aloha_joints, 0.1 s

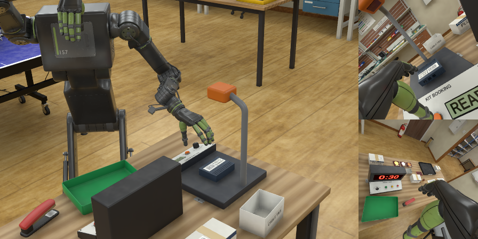R joints 125 2 -76 82 -94 103 -100, 418 84 1310, 0 0 -100, 100 0 0, 96, tips 15 -12 123, 21 106 124, 4 106 125, -13 107 122, -28 104 102. L joints -21 29 11 121 -17 -64 58, 383 461 854, 27 26 -93, -66 -65 -37, 96, tips 15 12 123, 21 -106 124, 4 -106 125, -13 -107 121, -27 -101 104. Torso joints 467. Camera 1976 365 1748, -90 2 -45, 4 100 -4
[-0.369, 0.498, 0.183, 2.108, -0.289, -1.110, 1.015, 1.00, 0.015, 0.012, 0.123, 0.021, -0.106, 0.124, 0.004, -0.106, 0.125, -0.013, -0.107, 0.121, -0.027, -0.101, 0.104, 2.182, 0.031, -1.328, 1.438, -1.638, 1.806, -1.746, 1.00, 0.015, -0.012, 0.123, 0.021, 0.106, 0.124, 0.004, 0.106, 0.125, -0.013, 0.107, 0.122, -0.028, 0.104, 0.102, 0.467]

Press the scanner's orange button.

[-0.387, 0.485, 0.184, 2.118, -0.310, -1.097, 1.024, 1.00, 0.015, 0.013, 0.123, 0.021, -0.106, 0.124, 0.004, -0.107, 0.125, -0.013, -0.107, 0.121, -0.028, -0.104, 0.102, 2.182, 0.030, -1.328, 1.438, -1.638, 1.806, -1.746, 1.00, 0.015, -0.012, 0.123, 0.021, 0.106, 0.124, 0.004, 0.106, 0.125, -0.013, 0.107, 0.122, -0.028, 0.104, 0.102, 0.467]
